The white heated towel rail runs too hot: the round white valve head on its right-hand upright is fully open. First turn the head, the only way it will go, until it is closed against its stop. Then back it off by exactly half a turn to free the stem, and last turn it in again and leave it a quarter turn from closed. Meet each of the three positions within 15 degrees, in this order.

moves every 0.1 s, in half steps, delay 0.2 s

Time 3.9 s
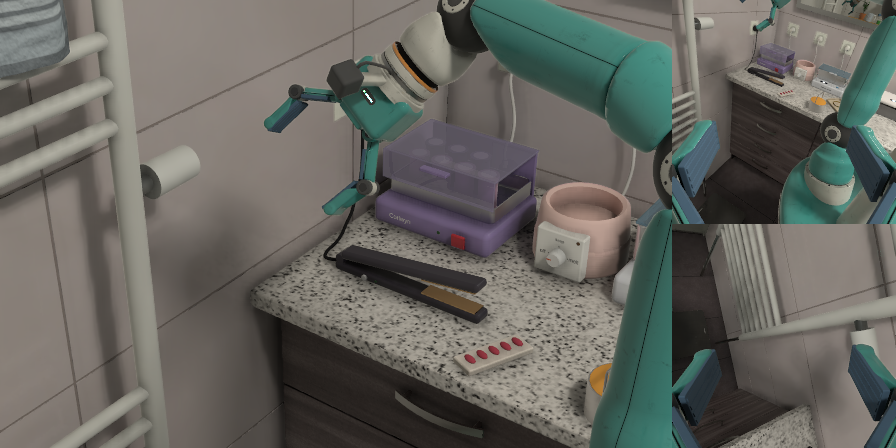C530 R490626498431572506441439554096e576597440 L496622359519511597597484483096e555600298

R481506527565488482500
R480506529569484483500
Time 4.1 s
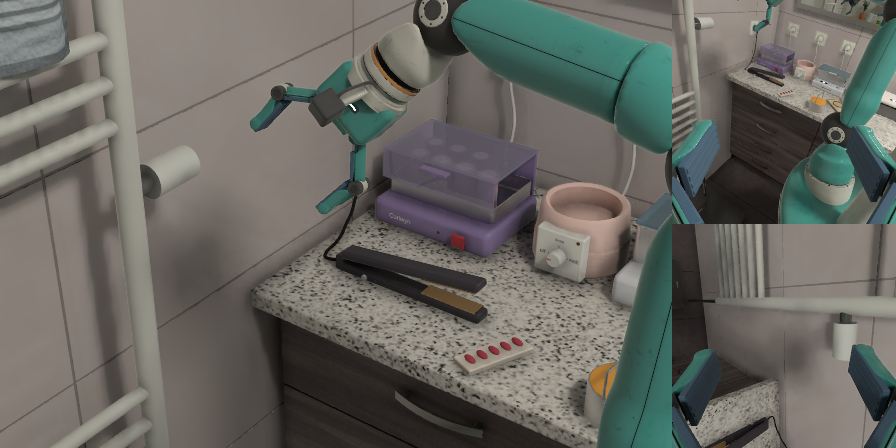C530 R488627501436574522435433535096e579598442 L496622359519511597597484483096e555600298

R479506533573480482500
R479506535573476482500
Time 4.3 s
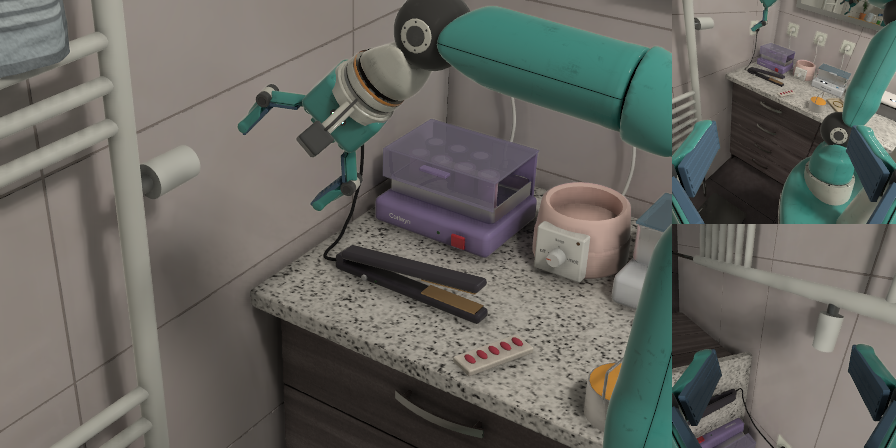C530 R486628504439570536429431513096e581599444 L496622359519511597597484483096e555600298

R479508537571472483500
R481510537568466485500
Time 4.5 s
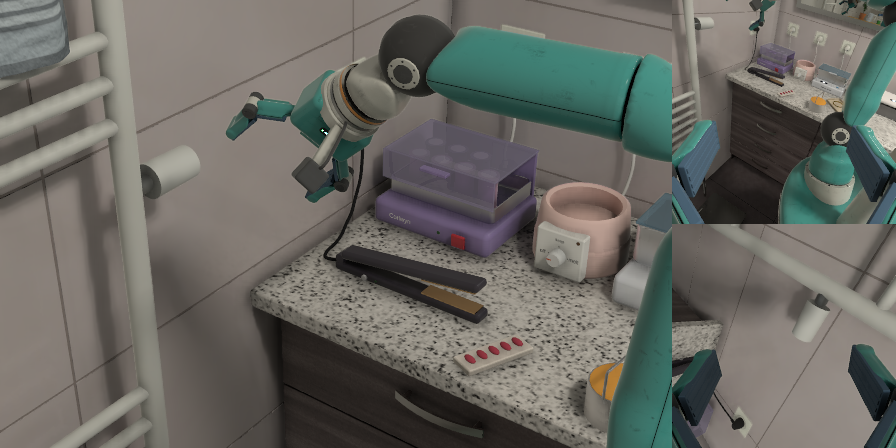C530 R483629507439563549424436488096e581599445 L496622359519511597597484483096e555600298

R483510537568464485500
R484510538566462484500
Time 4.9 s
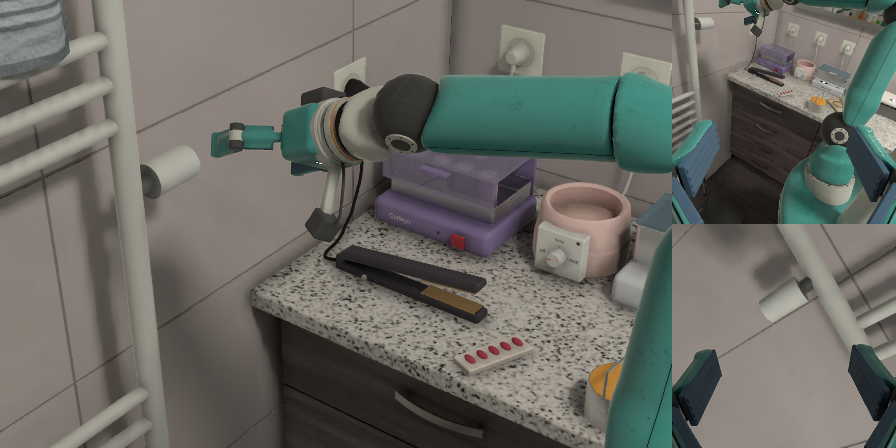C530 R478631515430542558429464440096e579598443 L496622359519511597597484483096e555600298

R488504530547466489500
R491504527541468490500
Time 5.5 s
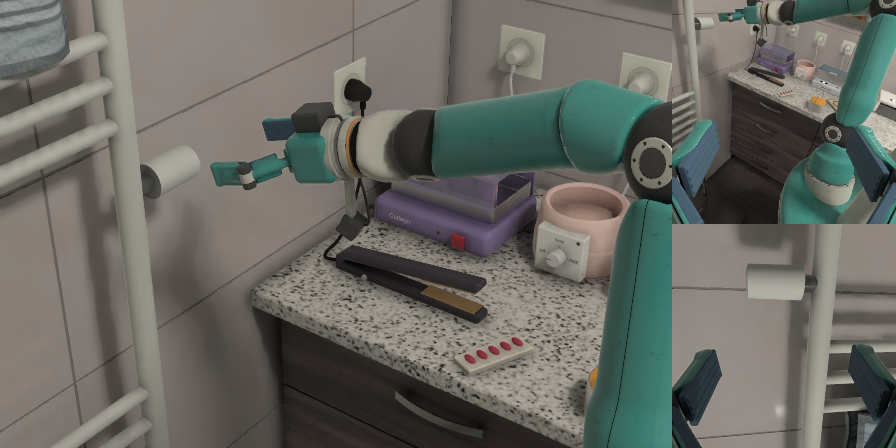C530 R474634525413524543460517410096e568598447 L496622359519511598597484483096e555600298

R488504528544458482500
R489504526538460481500
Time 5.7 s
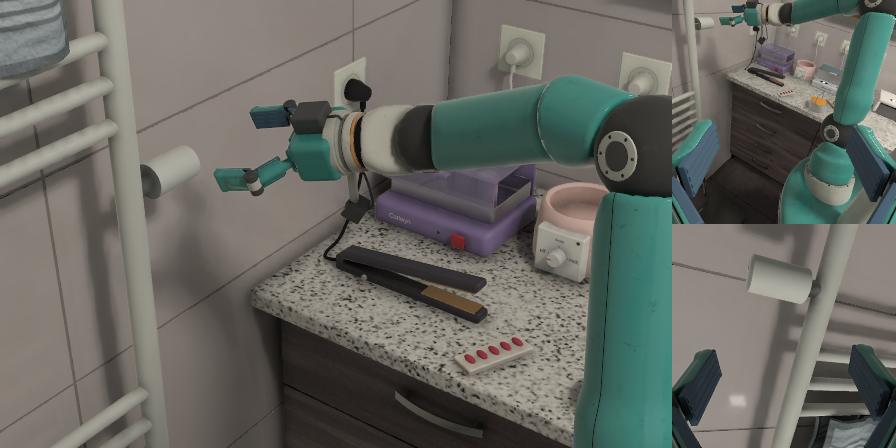C530 R472635528408522532477536410096e563599452 L496622359519511598597484483096e555600298

R491506525534462480500
R491506525532462480500
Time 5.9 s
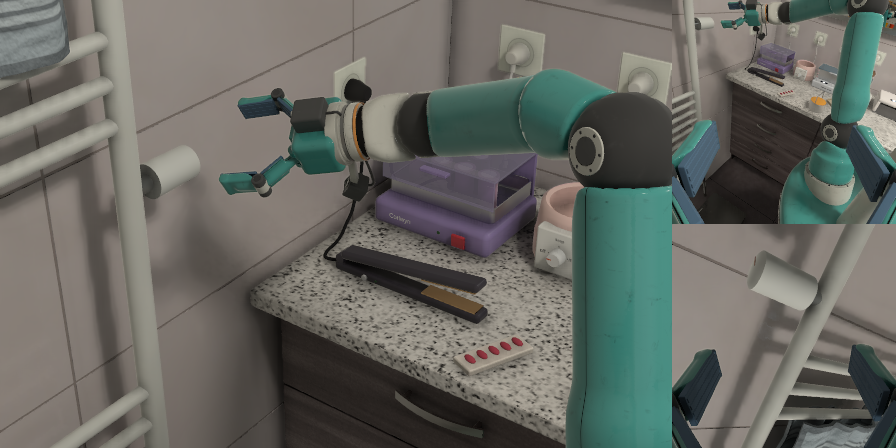C530 R471636531406525521494550414096e560601458 L496622359519511598597484483096e555600298

R489506524531464479500
R490506522529466477500
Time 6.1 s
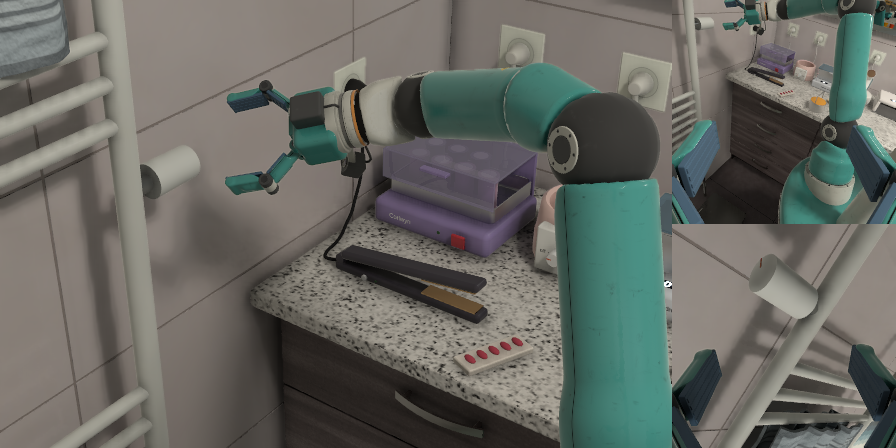C530 R470637534405531511511561421096e557604464 L496622359519511598597484483096e555600298

R491504523527468477500
R491502523527470479500
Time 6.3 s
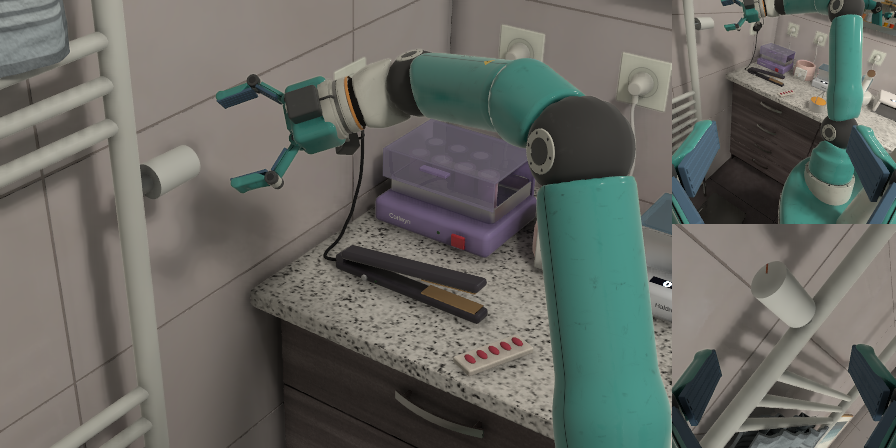C530 R469638536408538502526567431096e553608470 L496622359519511598597484483096e555600298

R492504521524474480500
R493504517520476483500
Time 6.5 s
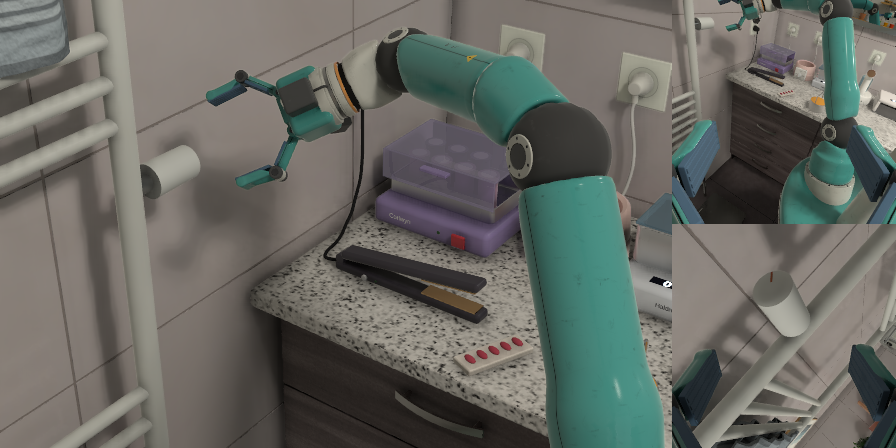C530 R468638539411546496540571442096e550612476 L496622359519511598597484483096e555600298

R496500511515482487500
R499500506510490492500
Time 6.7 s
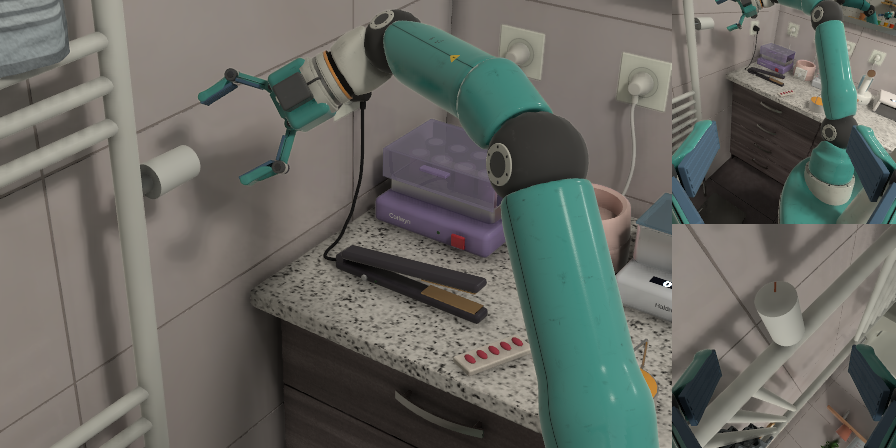C530 R467639541416553492550572452096e546617481 L496622359519511598597484483096e555600298

R500498502505494497500
R500498500502498498500
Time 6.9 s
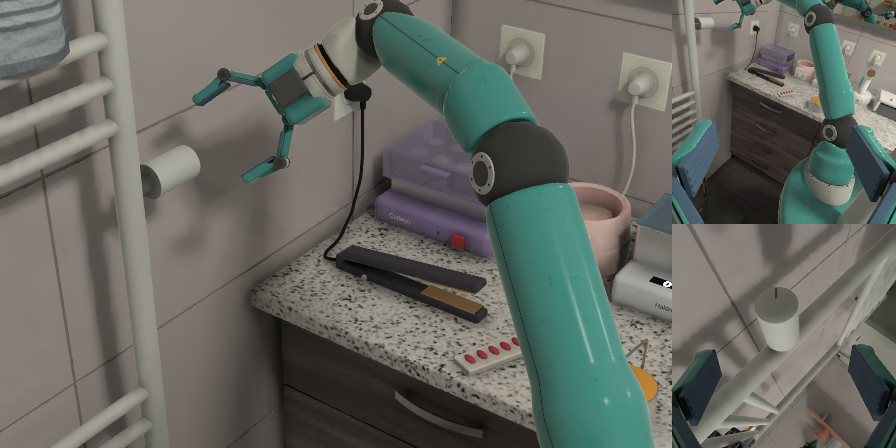C530 R467640542418556490555572457096e544620483 L496622359519511597597484483096e555600298

hold
hold
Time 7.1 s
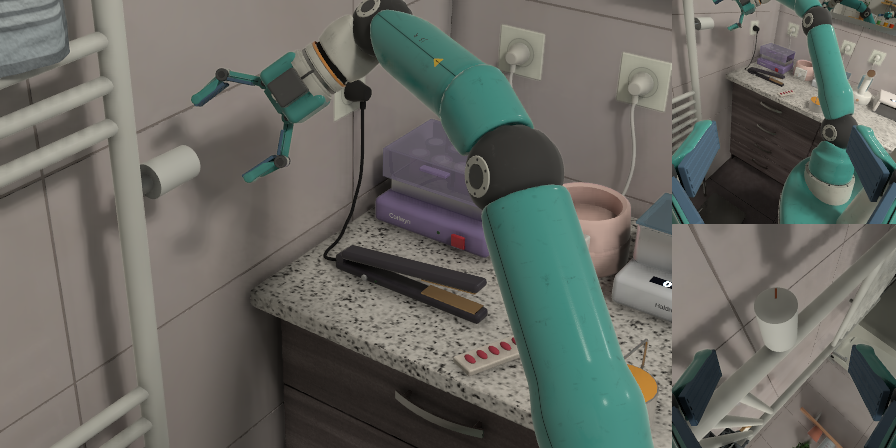C530 R467640542419557490556572458096e544620484 L496622359519511597597484483096e555600298

hold
hold
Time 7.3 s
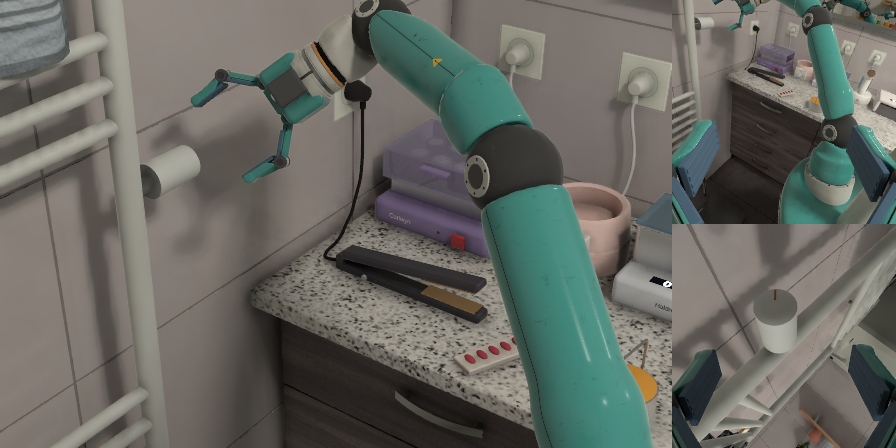C530 R467640542419557490556572458096e544620484 L496622359519511597597484483096e555600298

R502496502
R502494500
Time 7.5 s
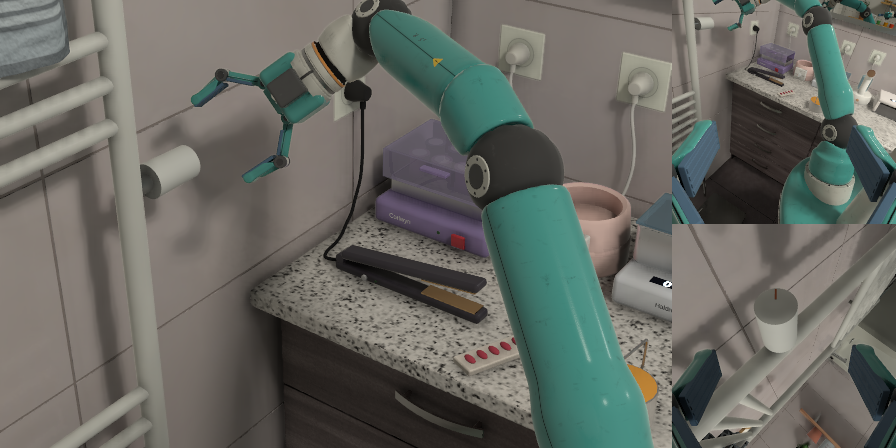C530 R467640542419557490556572458096e544620483 L496622359519511597597484483096e555600298

R500494500
hold
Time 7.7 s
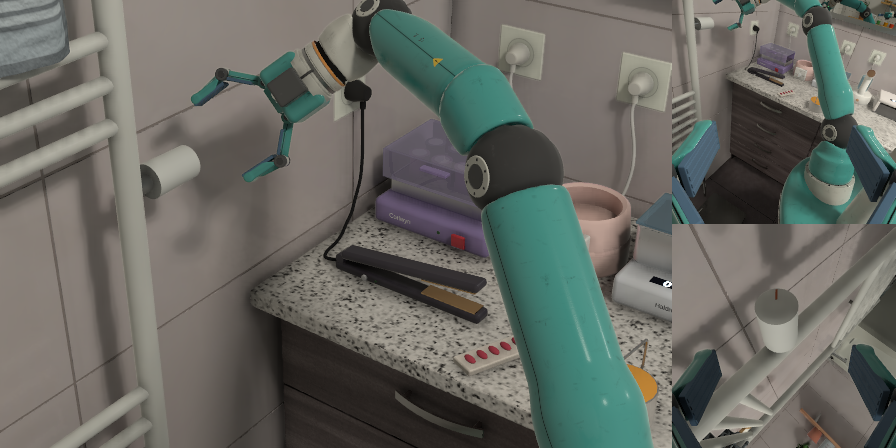C530 R467639542419557490556572458096e544620484 L496622359519511597597484483096e555600298

hold
R484508501502500502462
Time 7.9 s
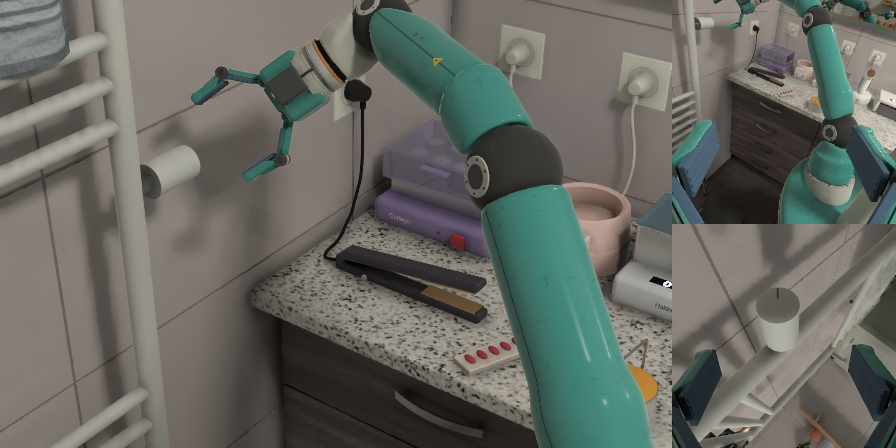C530 R467639542419557490555572458096e543621484 L496622359519511597597484483096e555600298

R467520500503500505500
R458526498
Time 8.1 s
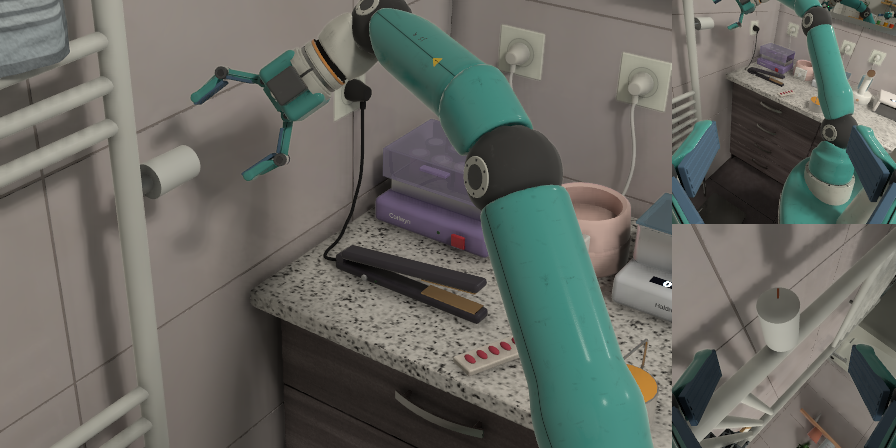C530 R466640542418557490555572458096e543621484 L496622359519511597597484483096e555600298

R456528497502500502500
R456526497503500505500
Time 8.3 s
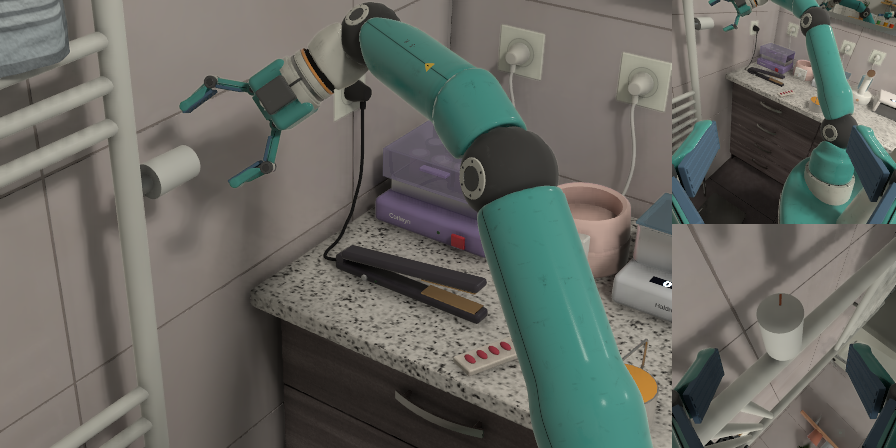C530 R461643542417556491554573459083e541621484 L496622359519511597597484483096e555600298

R458524498503500505500
R466520497503500505500
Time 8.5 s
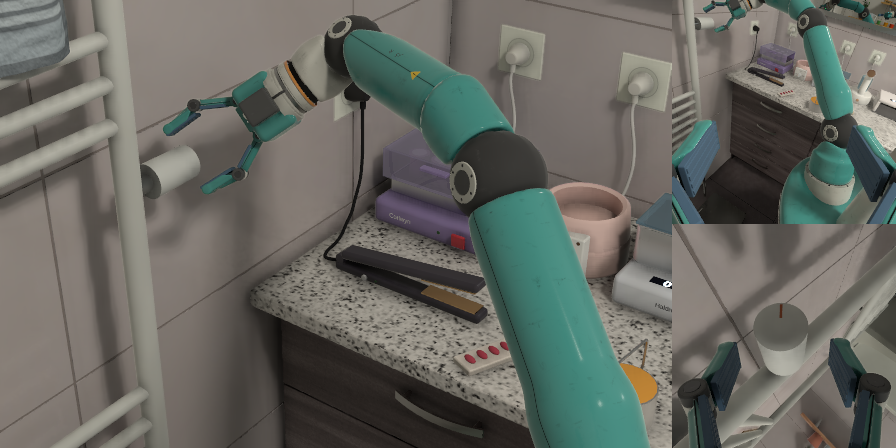C530 R456646541417554491553575460058e539623484 L496622359519511597597484483096e555600298

R474514499
R488504500502500502500
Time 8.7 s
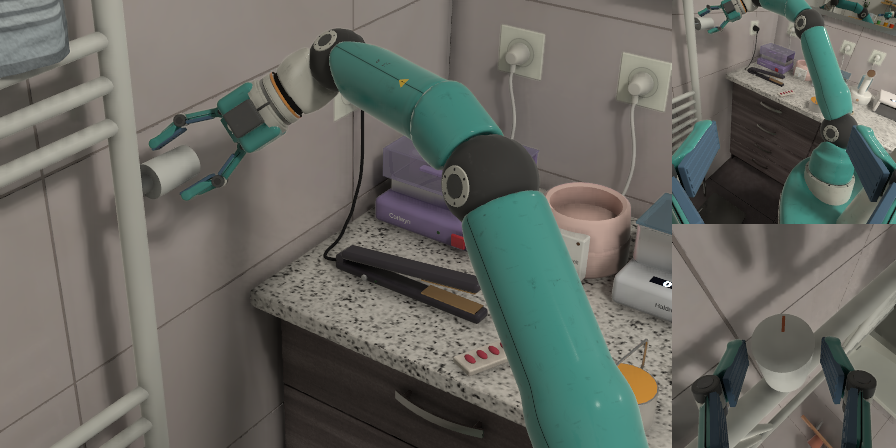C530 R452649541416553492552576461058e538624485 L496622359519511597597484483096e555600298

hold
R502498500
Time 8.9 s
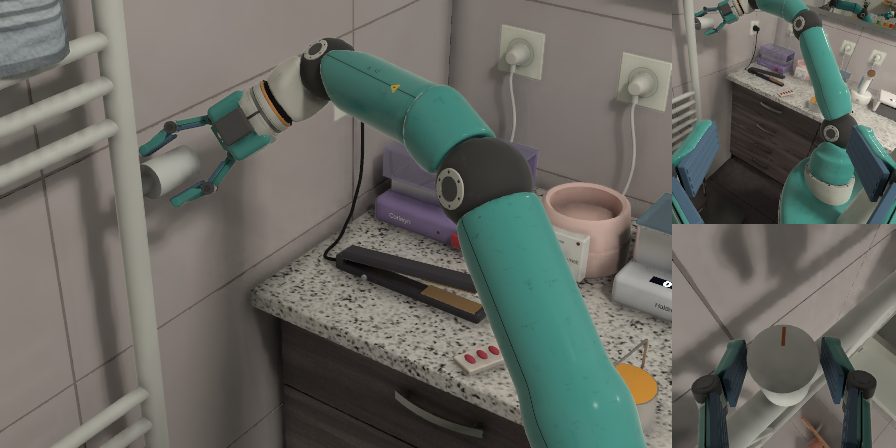C530 R450650541415553492551576461058e537624485 L496622359519511597597484483096e555600298

hold
R500498500
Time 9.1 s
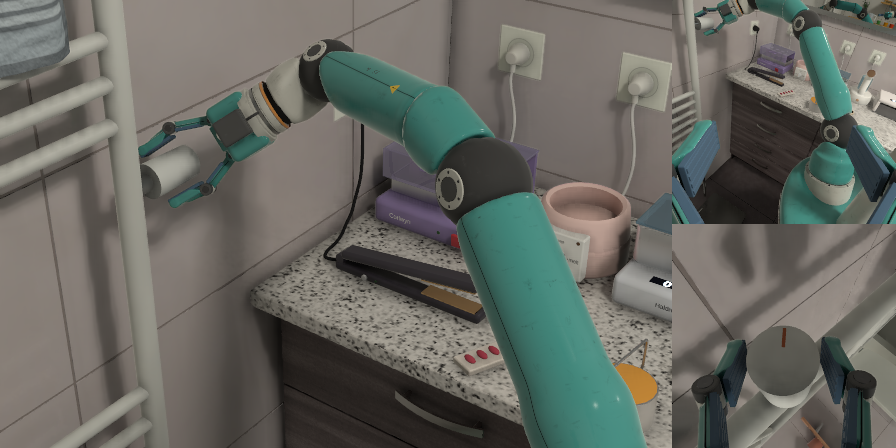C530 R450650541415553492551577461058e537624485 L496622359519511597597484483096e555600298

hold
R500496500500500500460
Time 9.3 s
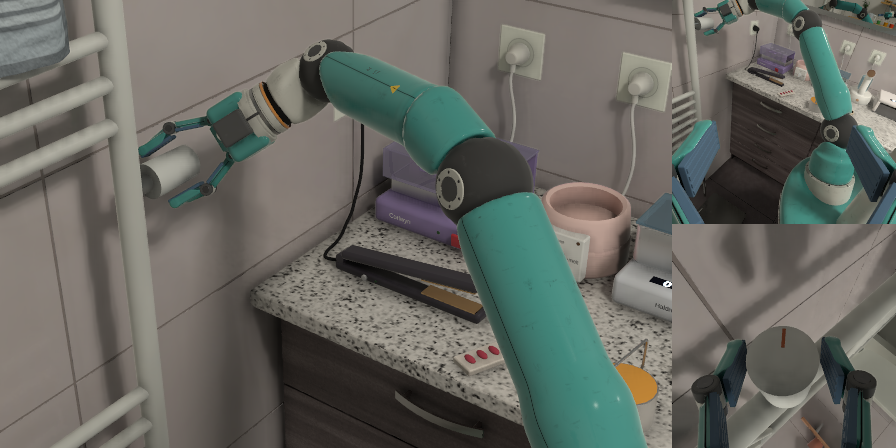C530 R450650541415553492551577461058e537624485 L496622359519511597597484483096e555600298

R500496500502500502460
R502498500502500502460
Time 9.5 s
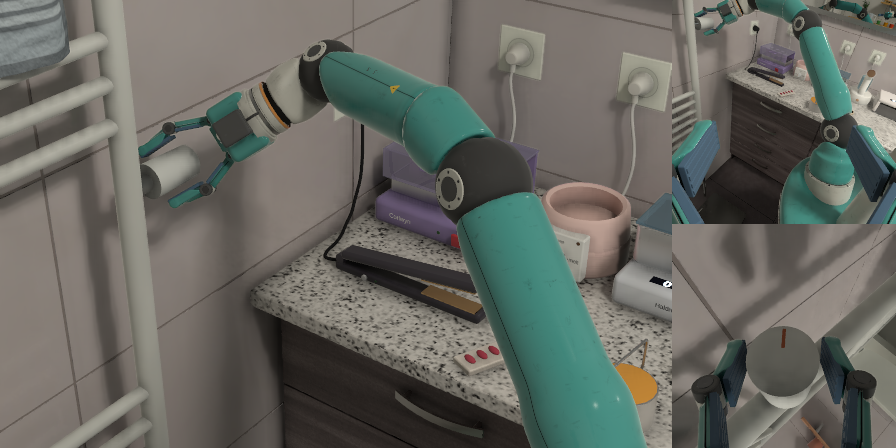C530 R450650541415553492551577461058e537624485 L496622359519511597597484483096e555600298

R502498500502500502460
R500496500505500507460
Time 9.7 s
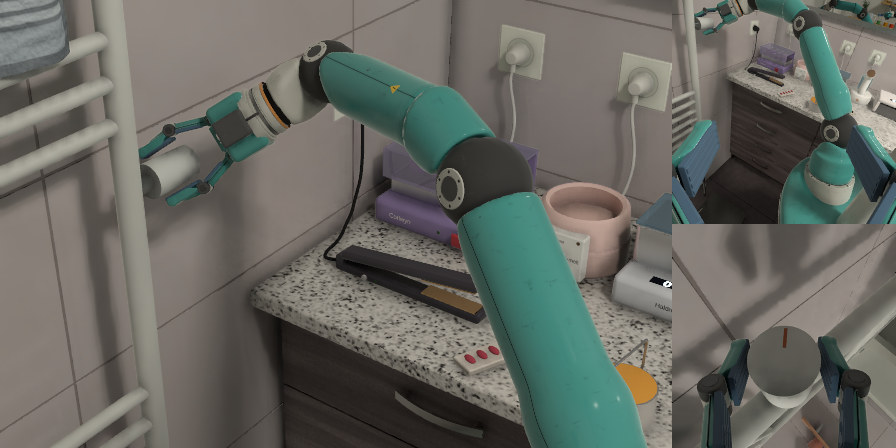C530 R450650541415552492550577462043e537624485 L496622359519511597597484483096e555600298

R500496500511500514490
R500494500516500522490
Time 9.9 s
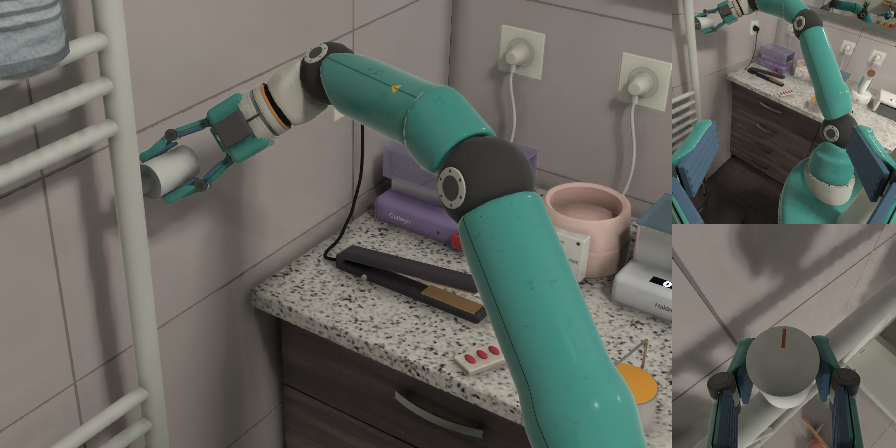C530 R450650541414550493549579463042e538623484 L496622359519511597597484483096e555600298

R500494500521500527490
R500494500524500531500
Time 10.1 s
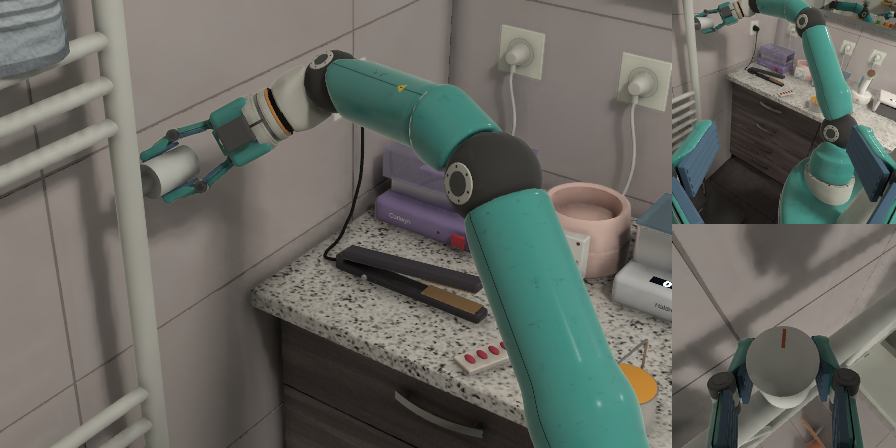C530 R450650541410544496543584467042e540621483 L496622359519511597597484483096e555600298

R500494500524500531500
R500494500524500531500
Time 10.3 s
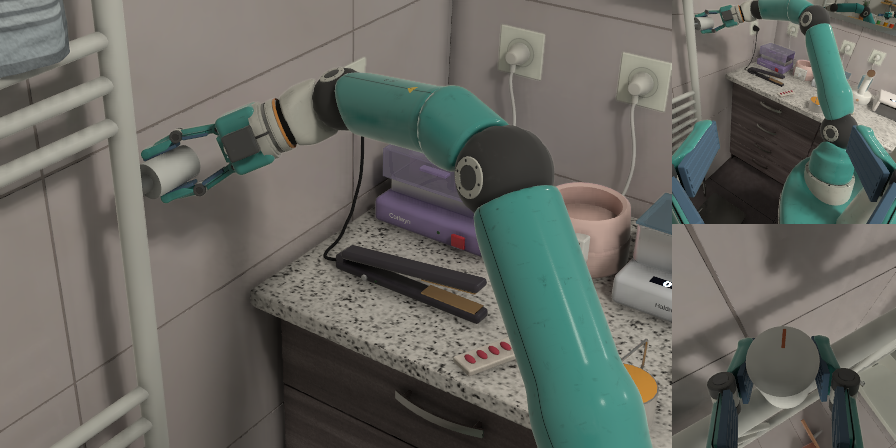C530 R449649541406533499532591475042e542619482 L496622359519511597597484483096e555600298

R500494500524500531500
R500494500524500531500
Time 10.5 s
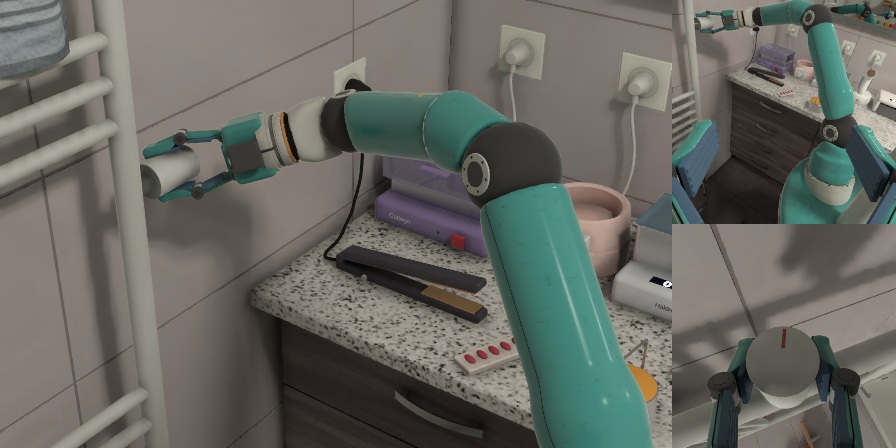C530 R449649541402522501521596484042e543618481 L496622359519511597597484483096e555600298

R500494500524500531500
R500494500524500531500
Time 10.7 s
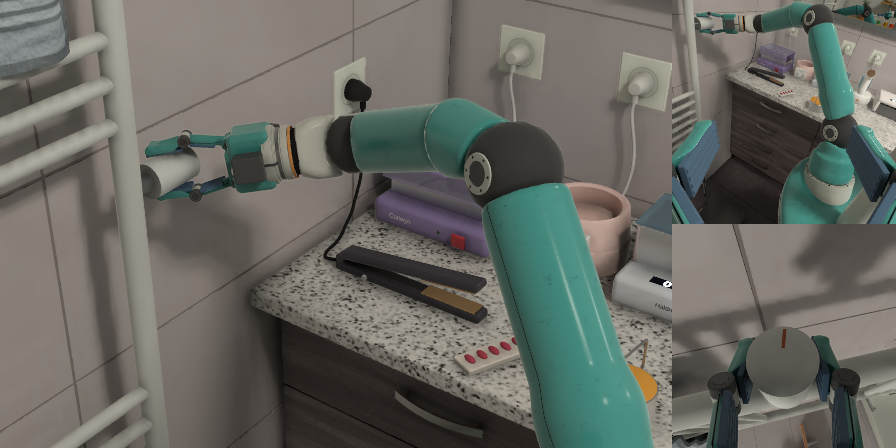C530 R449649541401510503510599492042e543619482 L496622359519511597597484483096e555600298

R502494500524500531500
R502494500524500531500
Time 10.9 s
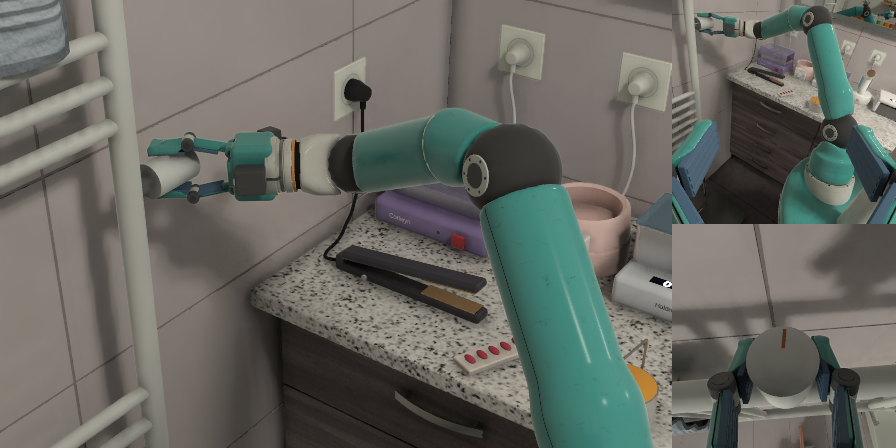C530 R449648541400498504498600502042e543621483 L496622359519511597597484483096e555600298

R502494500524500531500
R502494498524500531500
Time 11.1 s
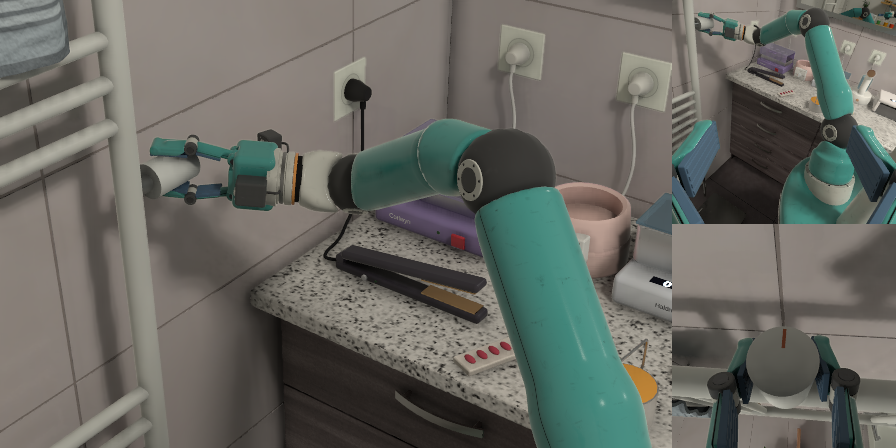C530 R449648541401486503486598510042e541623486 L496622359519511597597484483096e555600298

R502494498524500531500
R502496498519500526500
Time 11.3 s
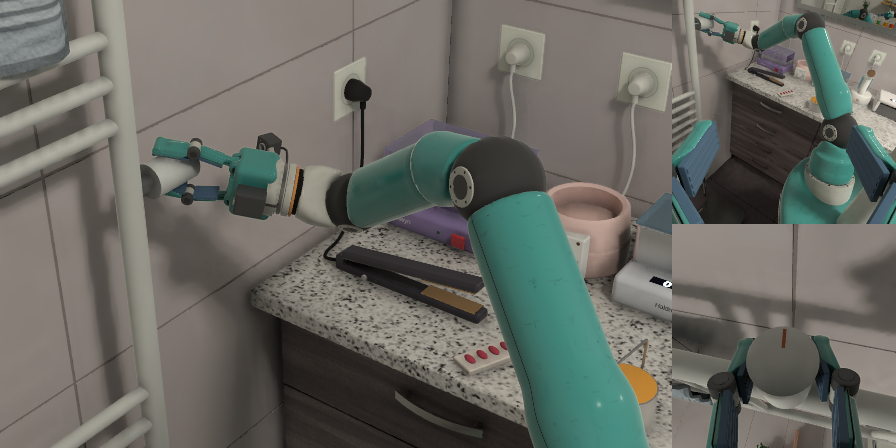C530 R450648541403474502475595519042e540627488 L496622359519511597597484483096e555600298

R502496498515500519500
R502498500510500512500
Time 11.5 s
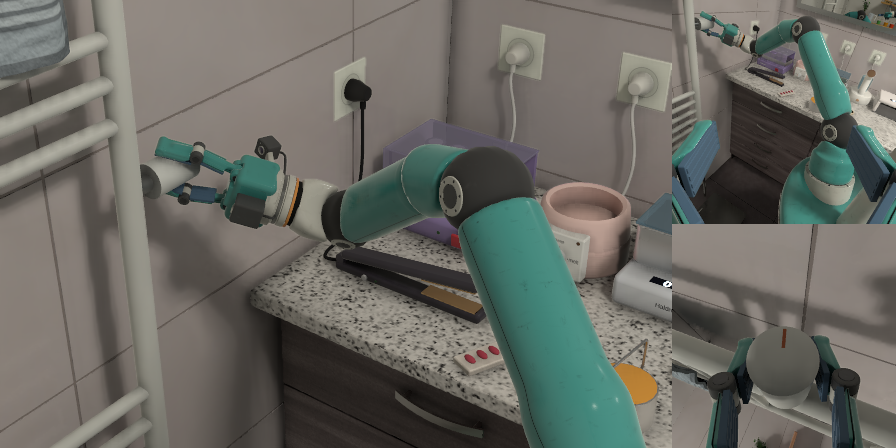C530 R450647541407464499465590527042e538630490 L496622359519511597597484483096e555600298

R502498500508500510500
R502498500508500510500
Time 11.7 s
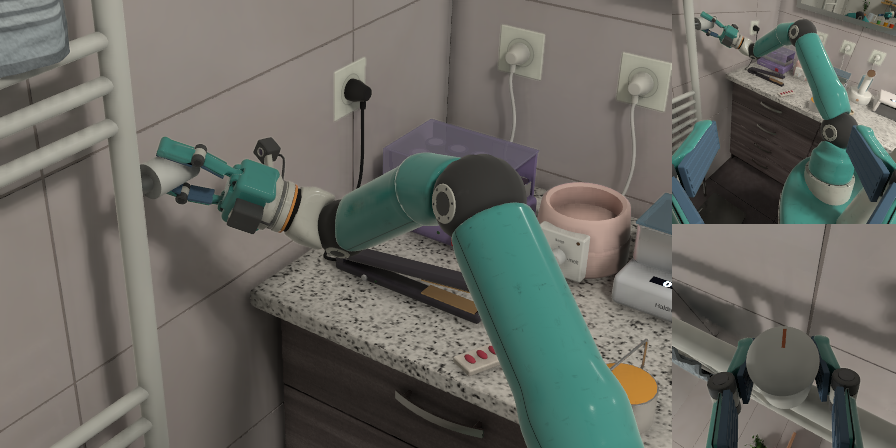C530 R450647541409459498461587530042e537633491 L496622359519511597597484483096e555600298

R502498498508500510500
R502496498511500514500
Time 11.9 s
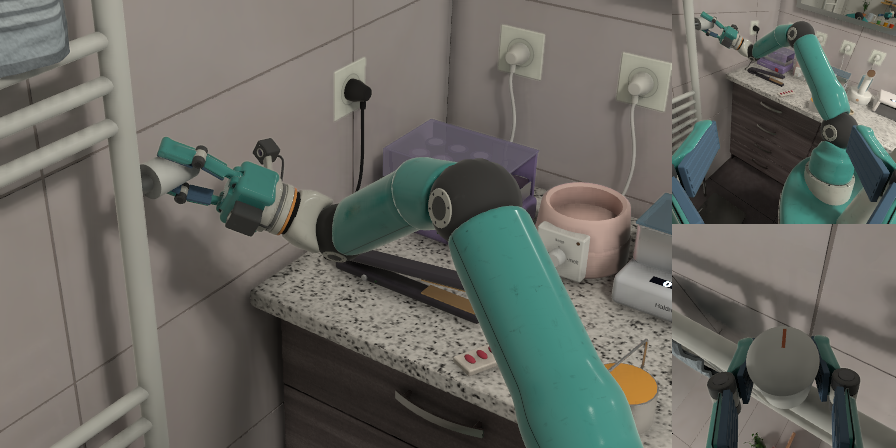C530 R450647541410456497457585532042e536634492 L496622359519511597597484483096e555600298

R502496498520500524500
R502496498519500526500
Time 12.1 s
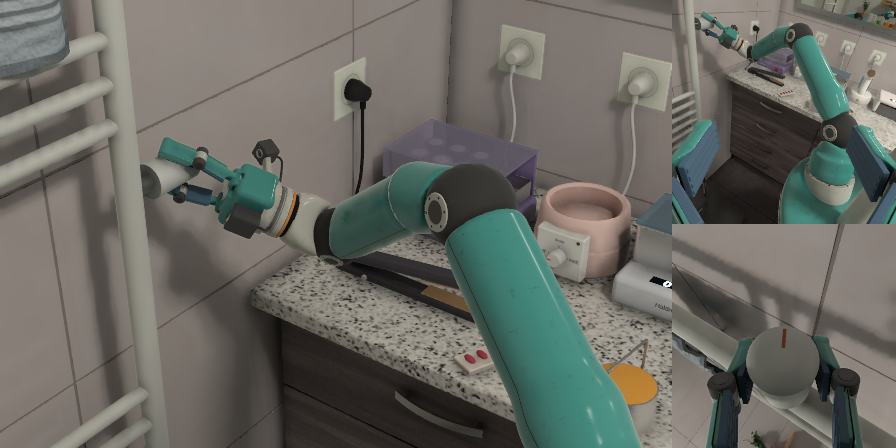C530 R450647541412452495453581535042e535637493 L496622359519511597597484483096e555600298

R502498498515500519500
R500498498510500512500
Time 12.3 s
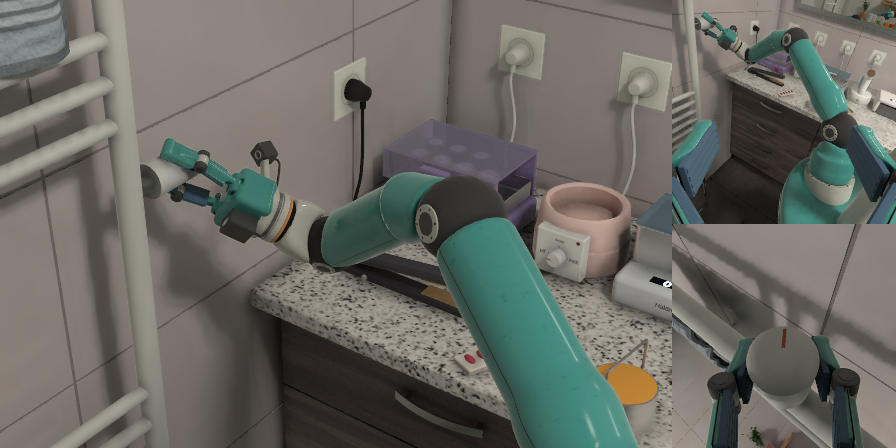C530 R450647541418444491445573541042e532642495 L496622359519511597597484483096e555600298

R500498498508500510500
R500498498508500510500
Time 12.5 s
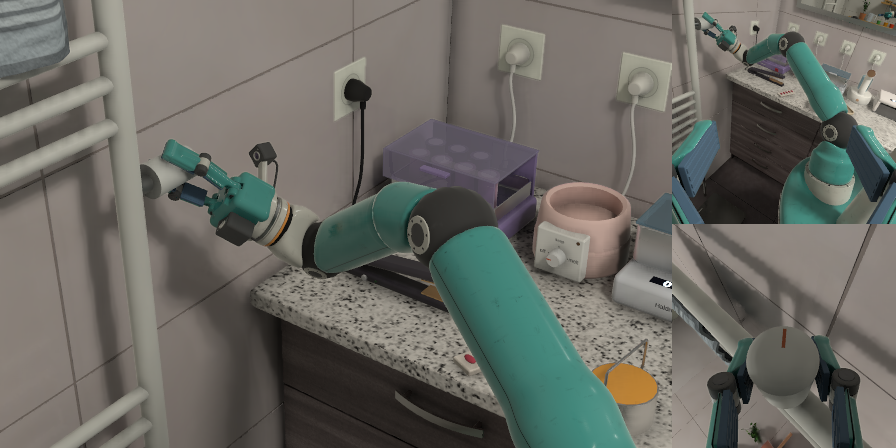C530 R450647541421440489442568544042e531645496 L496622359519511597597484483096e555600298

R500498498508500510500
R500498500508500510500
